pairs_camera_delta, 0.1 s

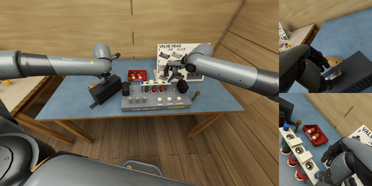R 188 -106 599, -7 65 75, -47 -69 55, 23, tips 17 27 123, 25 67 125, 6 66 125, -13 40 66. L -235 -101 606, 1 65 76, 80 45 -39, 30, tips 17 -24 123, 26 -70 125, 6 -70 125, -13 -40 67. Camera 1358, 0 -66 -75

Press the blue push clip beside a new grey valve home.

R: position x=-3 y=+0 z=+8 grip=+1 thumb thumb_x=+0 thumb_y=+0 thumb_z=+0 index index_x=+0 index_y=+0 index_z=+0 middle middle_x=+0 middle_y=+0 middle_z=+0 ring ring_x=+0 ring_y=+0 ring_z=+0 | L: position x=+0 y=+0 z=+0 thumb thumb_x=+0 thumb_y=+0 thumb_z=+0 index index_x=+0 index_y=+0 index_z=+0 middle middle_x=+0 middle_y=+0 middle_z=+0 ring ring_x=+0 ring_y=+0 ring_z=+0
